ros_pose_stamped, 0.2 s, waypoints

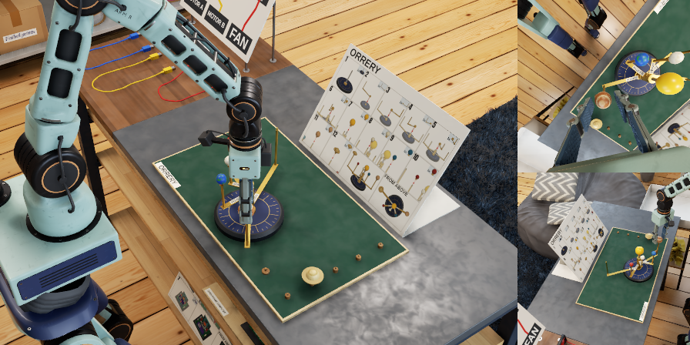R 371 -148 185, 2 2 -100, 58 82 2, 48. Base. Camera -186 -1033 1242, 41 61 -68, 84 -55 1
pose: {position: {x: 0.3713, y: -0.1480, z: 0.1849}, orientation: {x: 0.303, y: 0.953, z: 0.010, w: 0.006}}
gripper: {position: 0.0483}
base: {forward: 0.0000, left: 0.0000, turn_left: 0.000}

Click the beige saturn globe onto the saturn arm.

pose: {position: {x: 0.3724, y: -0.1500, z: 0.2089}, orientation: {x: 0.324, y: 0.946, z: 0.006, w: 0.005}}
gripper: {position: 0.0513}
base: {forward: 0.0000, left: -0.0001, turn_left: 0.000}
